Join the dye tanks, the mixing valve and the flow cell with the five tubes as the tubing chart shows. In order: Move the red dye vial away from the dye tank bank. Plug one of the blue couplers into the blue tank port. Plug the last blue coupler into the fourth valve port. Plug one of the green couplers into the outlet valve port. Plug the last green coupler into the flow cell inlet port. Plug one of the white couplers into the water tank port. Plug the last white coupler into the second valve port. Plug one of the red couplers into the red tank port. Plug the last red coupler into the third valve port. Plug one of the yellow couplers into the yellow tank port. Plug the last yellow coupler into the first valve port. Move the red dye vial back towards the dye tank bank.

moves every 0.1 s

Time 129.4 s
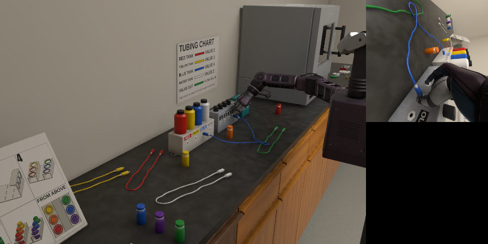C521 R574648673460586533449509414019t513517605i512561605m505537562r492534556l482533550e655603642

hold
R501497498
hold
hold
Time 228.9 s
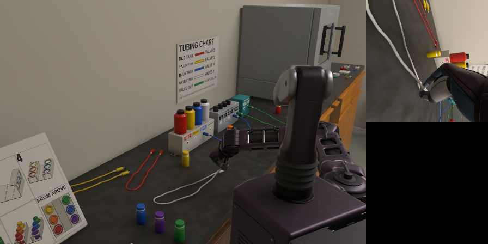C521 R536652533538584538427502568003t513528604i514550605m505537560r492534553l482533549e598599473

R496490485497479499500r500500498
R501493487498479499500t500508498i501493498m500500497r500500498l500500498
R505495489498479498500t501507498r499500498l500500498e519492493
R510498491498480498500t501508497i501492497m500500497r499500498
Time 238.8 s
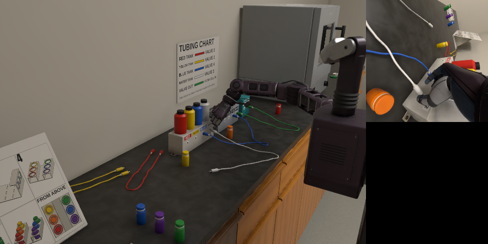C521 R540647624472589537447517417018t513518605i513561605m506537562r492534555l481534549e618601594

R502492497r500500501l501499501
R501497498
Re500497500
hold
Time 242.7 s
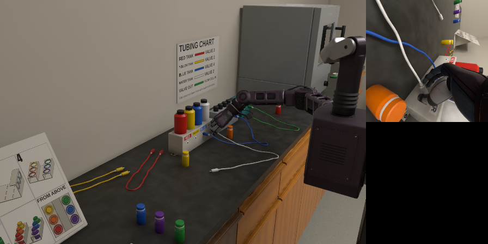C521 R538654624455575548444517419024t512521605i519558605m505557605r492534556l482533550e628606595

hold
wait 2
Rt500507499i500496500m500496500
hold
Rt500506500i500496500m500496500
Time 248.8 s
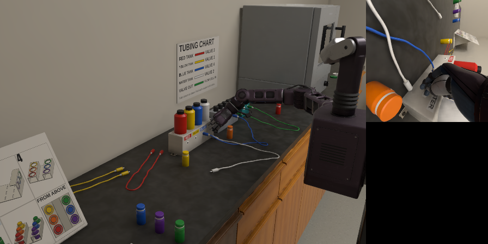C521 R537652625455575548444517419000t513548600i519541605m504534601r491535548l482534544e627605595

hold
Rt502507496i498493497m500499500
hold
Rm500500501
Rt501506497i498494497r500500501
hold
Rt502508496i498494497m500500499
Rt502509495i498493497m500499499
hold
Rt502510494m500498499r500500499
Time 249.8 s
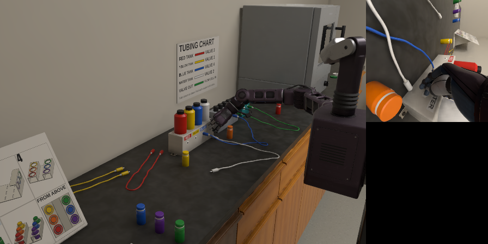C521 R537652625455575548444517419000t514548600i521540604m505534601r492535549l482534544e627605595

Rt501507496i497494497m500499500
Rt501509495i496493497m500498499
Rt502512493i496492496m500497498
Rt502510494i497492496
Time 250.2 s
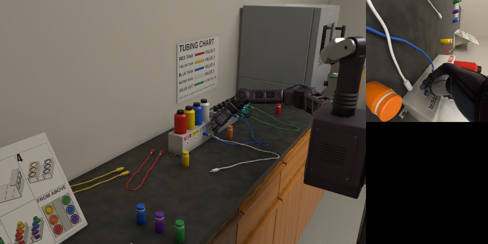C521 R537652625455575548444517419000t512549599i519540604m504533600r492535549l482534544e627605595

Rt503512493i498491495m500497498l500501499
Rr500501499
Ri497492496
Rt502510494i497495498
Rt502509495m500498499
hold
Rt502508495
Rt502506496i497494497m500499499
hold
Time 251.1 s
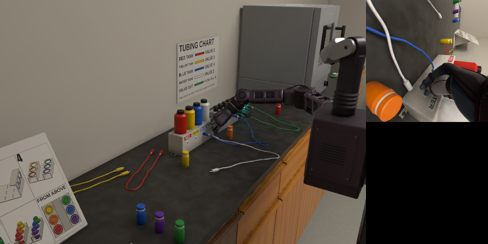C521 R537652625455575548444517419000t512550599i519539604m504534600r492536548l482535543e627605595

Rt502509495i497493497m500498499
Rt504514491i497490495m500496497
R501496498t504512492i498491495m500496498
R503486497t502501498i499498498m500504501r500499502l501499502
R505477496t500482505i500510502m500516505r500499503l500499503
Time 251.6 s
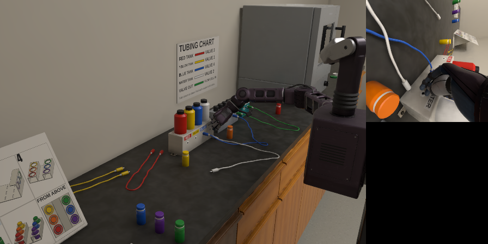C521 R538650625455575548444517419000t513551598i519539603m504534600r492535549l482534544e627604595

R506473495t500472506i501516502m500521505r500498506l501498506
R505477495r500499503
R503486497t500474507i502514503m500519507l500499503
Rt499475508i502514504r500500502
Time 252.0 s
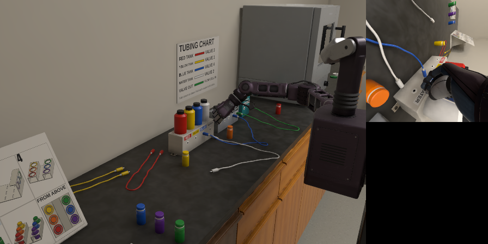C521 R540642624455575548444517419000t513548596i519542601m504538597r492534553l482533549e630601595

Rm501518508l500500501
hold
Rr500500501
R500499498m501513506
Rt499473509i502517505m500512505
Rt499464510i501526506m500506499
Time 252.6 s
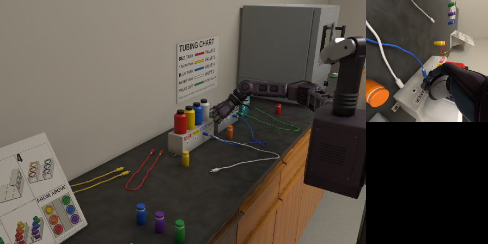C521 R540642624455575548444517419000t513547597i519543602m504539596r492534555l482533550e630601595

Rt499456510i497538505m500498483
Rt499453503i496535499m500494470
Rt500470497i493523496m501497471
Rm501500483
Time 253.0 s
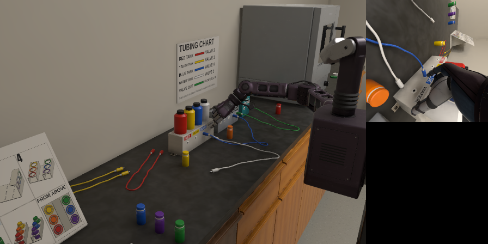C521 R540642624455575548444517419055t513494604i515587605m505537567r492534555l482533550e630601595

Rm501500493
Rm500499497
hold
Rt500507501i499493501
R500499499499501500500t500517501i499483501
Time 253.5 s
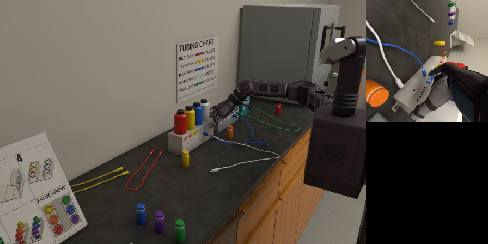C521 R540642624455575548444517419059t513491603i513587604m505536562r492534555l482533550e630601595

R500499499499502501500t500516501i500484501
R500499499498503501500t500513500i500487500
R501499499498504501500t500513500i500487500
R501499499498504500500t500514500i500487500
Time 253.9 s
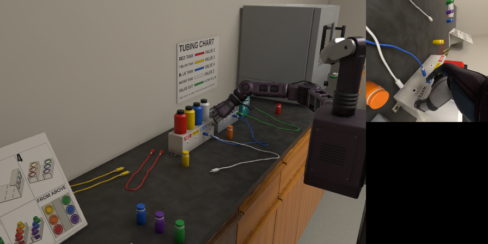C521 R540642624456576547441515420034t513507604i513570605m505536562r492534555l482533550e631601595

R501499499499504501500t500512500i500488500
R500499499499504501500t500508500i500495500
R500499499498504501500t500502500i500497500
R500499499498504501500i500499500
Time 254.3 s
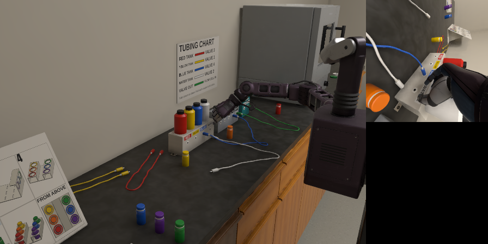C521 R540642624458577548436513424014t513521605i513558605m505536562r492534555l482533550e631601595

R500499499498504501500t500503499i501494499l500500499
R501499499498503501500t500502500i500499500l500500499
R501499499498504501500t500505499i500495499
R501499499498504501500t500500501i500502500l500500501
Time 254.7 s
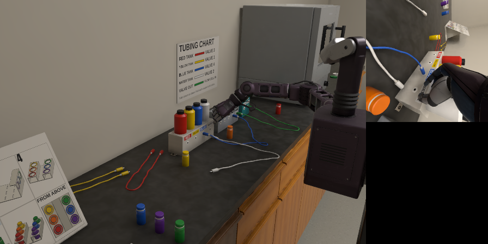C521 R540642625459578548432509427010t513523604i513555605m505536562r492534555l482533549e632601595

R500499499499504501500t500499500i500501500l500500501
R500499499499503500500e501496499
R500499499498504501500t500499500
R500499499498504501500
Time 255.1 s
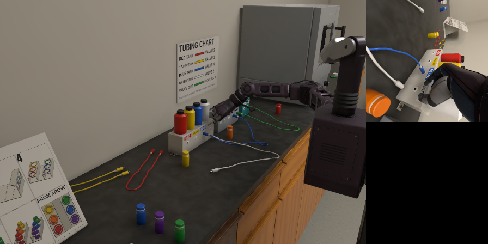C521 R540642625461578548429507430012t513522604i513556605m505536562r492534555l482533550e633600595

R501499499498504501500
R501499499498504501500
R500499499498504501500
R500499499499503501500
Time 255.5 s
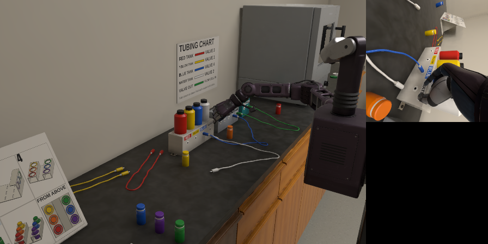C521 R540642625462579548425504434012t513522604i513556605m505536562r492534555l482533550e633600595

R500499499499503501500
R501499499499504501500
R501499499498504501500
R500501500498504501500
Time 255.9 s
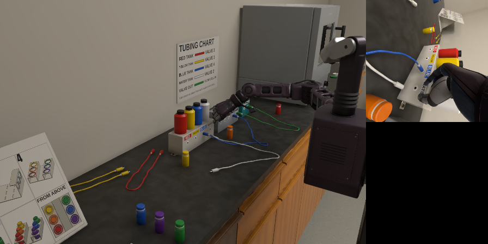C521 R541642625464580548422502438012t513522604i513556605m505536562r492534555l482533550e634600595

R500504500499503501500
R500508499499502501500
R501510498
R501512498
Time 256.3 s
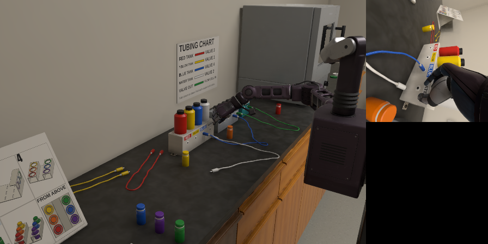C521 R541645626464580548420500440012t513522604i513556605m505536562r492534555l482533550e634601595

R500512499
R500512499
R500512498
R500512498
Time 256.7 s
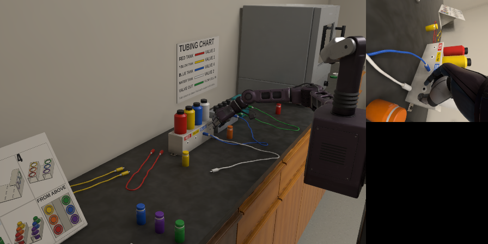C521 R541650626464580548420500440012t513522604i513556605m505536562r492534555l482533550e634603595

R500511499
R500507499
hold
R500500498
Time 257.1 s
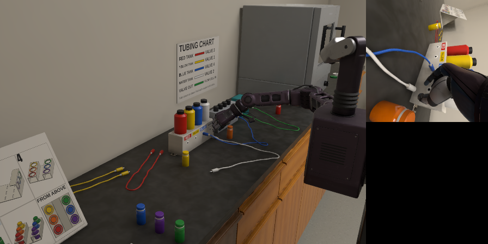C521 R541653626464580548420500440012t513522604i513556605m505536562r492534555l482533550e634605595

hold
hold
R500509498
R500518498
R500521499e496506500
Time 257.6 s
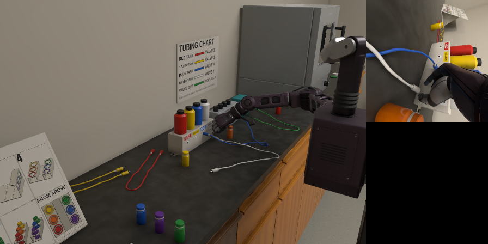C521 R541658625464580548420500440012t513522604i513556605m505536562r492534555l482533550e633606595

R500518499e496505500
R500512499
R500509497500499500500
R500504497500497500500
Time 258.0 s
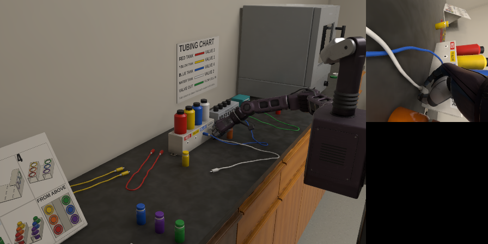C521 R540663625464580548420500440012t513522604i513556605m505536562r492534555l482533550e632608595

R500502497500496500500
R500500498500497499500
R500499498500497499500
R499499497500497499500
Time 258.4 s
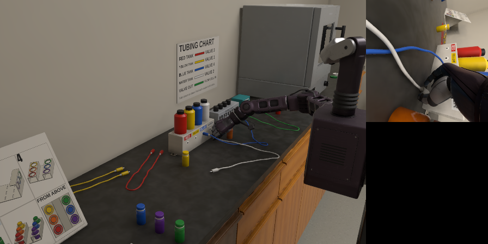C521 R540663625462580546423500436012t513522604i513556605m505536562r492534555l482533550e632609595

R499499497500496500500
R499499497499496500500
R500499498499497500500
R500499497499497500500
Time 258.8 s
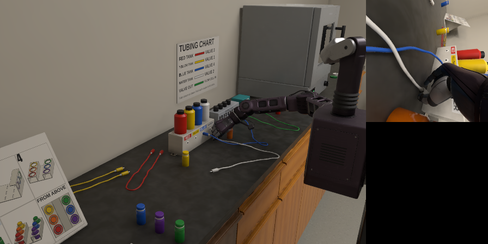C521 R540663624460581543426500433012t513522604i513556605m505536562r492534555l482533550e631610595

R500499497500497499500
R500499497500497499500
R499500498500497499500
R499500498500496500500
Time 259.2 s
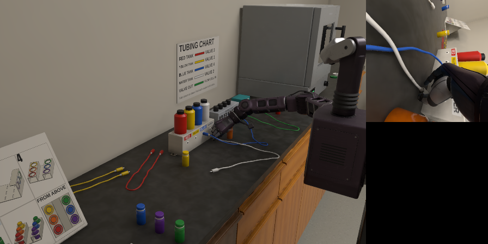C521 R540663624459582541429500429012t513522604i513556605m505536562r492534555l482533550e630611595

R500500498500496500500
R500500498500497500500
R500501497500498499500
hold
